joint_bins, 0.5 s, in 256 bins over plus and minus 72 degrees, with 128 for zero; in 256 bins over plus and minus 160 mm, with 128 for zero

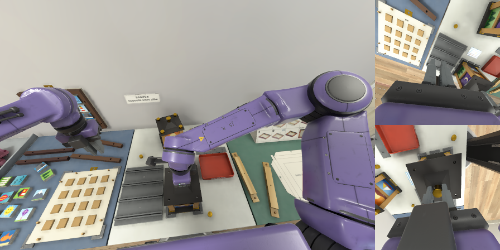R joints 122 21 73 129 88 82 -14, 293 -7 224, 1 0 -100, -100 1 -1, 24. L joints 150 68 43 122 -32 -109 -87, 406 290 302, 0 0 -100, 22 -97 0, 14. Torso joints 786. Base. Camera 129 -9 701, 67 -8 -74, -11 -99 0

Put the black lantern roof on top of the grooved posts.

126 127 126 128 125 125 131 0 128 128 128 128 128 128 128 37 128 128 128 128
